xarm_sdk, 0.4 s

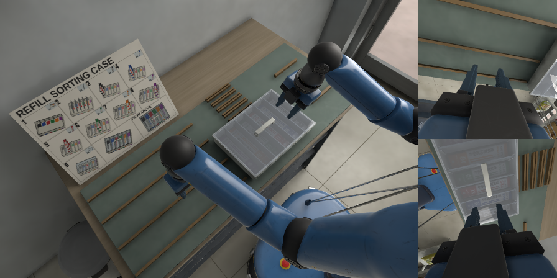R 400 -108 146, 18 7 -98, 97 -17 17, 40. L 472 267 109, 0 0 -100, -15 -99 0, 44. Base. Camera 246 395 830, 35 -34 -87, -76 -65 -5
right.set_servo_cartesian([400.2, -108.2, 146.1, 170.2, -5.7, 81.1])
right.set_gripper_position(366)
left.set_servo_cartesian([472.2, 266.7, 108.7, 179.9, -0.1, -8.4])
left.set_gripper_position(397)
base.move(0.0, 0.0, 0.0)

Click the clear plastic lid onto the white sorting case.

right.set_servo_cartesian([395.1, -119.0, 149.8, 170.2, -5.5, 81.1])
left.set_servo_cartesian([473.2, 267.0, 107.8, 179.9, 0.0, -8.4])
